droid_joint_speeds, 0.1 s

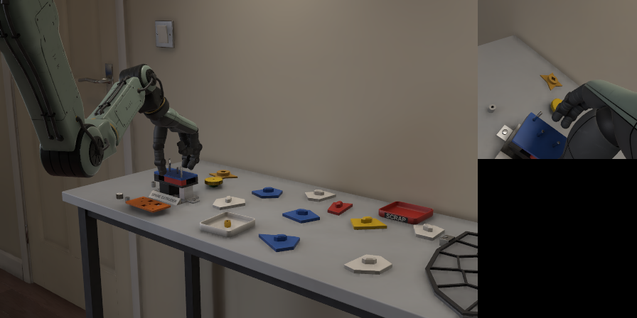R joints -30 20 92 -18 -79 28, 640 274 86, 0 -1 -100, 100 1 0, 66, tips 19 14 149, 31 99 150, 8 98 150, -14 48 80. Torso joints 680. Camera -401 -961 499, 70 68 -24, 69 -72 -1

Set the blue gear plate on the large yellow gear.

[0.00, -0.03, -0.10, -0.01, 0.12, 0.04, 0.43, 0.000, 0.000, 0.000, 0.000, 0.000, 0.000, 0.000, 0.000, 0.000, 0.000, 0.000, 0.000, 0.000]
